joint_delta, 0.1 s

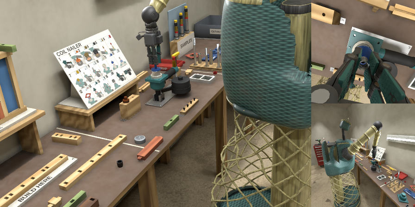R joints 135 9 42 116 128 45 59, 601 40 232, -1 0 -100, 19 -98 0, 17. Torso joints 654. Base. Camera -645 1409 845, 62 -67 -42, -76 -65 -9

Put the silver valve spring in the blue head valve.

R489490490502486481511497 B500500500
